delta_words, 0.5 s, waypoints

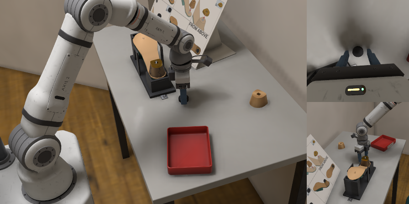R 25 934 1125, 1 100 0, -2 0 -100, 56. Camera 957, -6 65 76, 100 9 0

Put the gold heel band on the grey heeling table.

R left 27 up 98 away 21 tipaway 4 ccw 8 tipright 16
